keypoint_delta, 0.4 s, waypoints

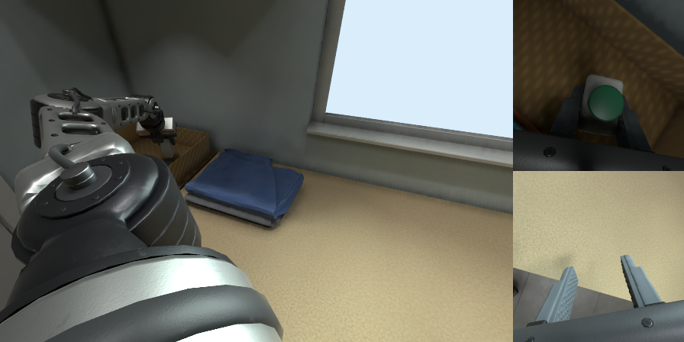R 413 278 -1, 29 89 36, 91 -38 19, 50. L -319 404 734, -6 82 57, 99 0 11, 34. Base. Head 62 36. Camera 481, 0 59 81, 100 0 0

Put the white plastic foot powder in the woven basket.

L500514500496501499505501500 B500500500 E499500
